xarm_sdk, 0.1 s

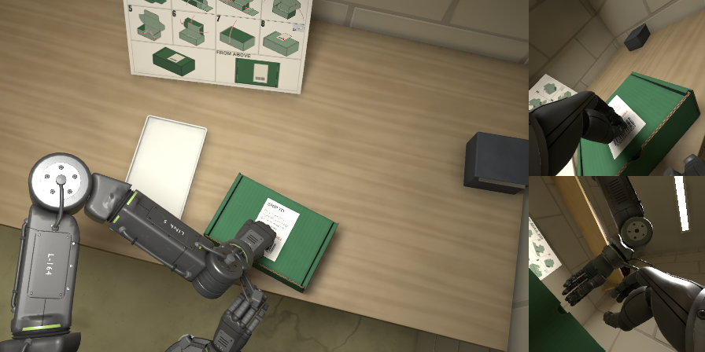R 326 -25 951, 91 -34 -26, 29 5 96, 24, tips 13 21 104, 17 57 106, 4 57 105, -11 58 102, -23 60 92. L 429 -9 926, 8 -3 -100, -94 33 -9, 0, tips 12 -39 103, 19 -42 106, 3 -41 105, -11 -42 102, -23 -44 92. Base. Camera 218 -82 2043, 30 10 -95, 33 -94 0
right.set_servo_cartesian([326.0, -24.6, 950.6, 105.0, 8.0, 71.8])
right.set_gripper_position(253)
right.move_thumb(12.8, 20.8, 104.3)
right.move_index(17.4, 57.4, 105.6)
right.move_middle(3.8, 57.2, 104.9)
right.move_ring(-10.6, 57.6, 101.7)
right.move_little(-23.3, 59.7, 91.5)
left.set_servo_cartesian([428.9, -8.9, 926.2, -175.0, -0.2, -109.2])
left.set_gripper_position(0)
left.move_thumb(11.8, -38.7, 102.9)
left.move_index(18.7, -42.2, 105.6)
left.move_middle(3.4, -41.3, 105.1)
left.move_ring(-10.8, -42.1, 102.3)
left.move_little(-22.9, -44.0, 91.7)
base.move(0.0, 0.0, 0.0)

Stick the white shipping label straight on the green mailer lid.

right.set_servo_cartesian([325.8, -24.6, 950.5, 104.9, 8.0, 71.8])
right.set_gripper_position(256)
right.move_thumb(12.7, 20.9, 104.3)
right.move_index(17.4, 56.7, 105.4)
right.move_middle(3.9, 57.3, 105.4)
right.move_ring(-10.6, 57.7, 101.7)
right.move_little(-22.9, 59.5, 91.3)
left.set_servo_cartesian([446.1, 3.2, 974.5, -175.0, -0.1, -109.2])
left.move_thumb(13.3, -33.7, 102.9)
left.move_index(18.7, -46.7, 105.6)
left.move_middle(3.4, -47.8, 105.6)
left.move_ring(-10.8, -50.6, 103.3)
left.move_little(-24.4, -53.5, 92.6)
base.move(0.1, 0.1, 0.0)
